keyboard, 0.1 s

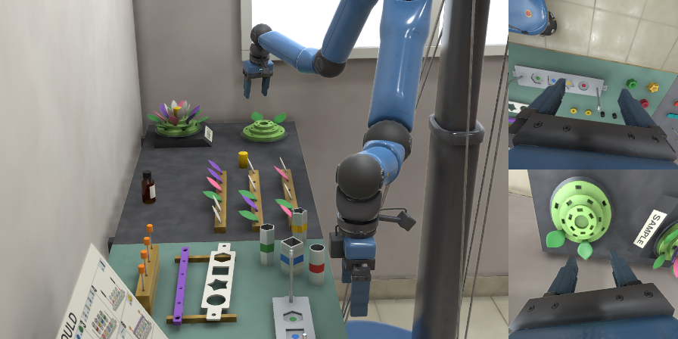R -6 752 2387, -11 97 23, -91 0 -42, 57. L 166 700 1052, 0 100 0, 2 0 -100, 94. Base. Camera 1729, -1 40 92, 100 1 0

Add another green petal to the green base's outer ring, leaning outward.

R> a1 s27 q3
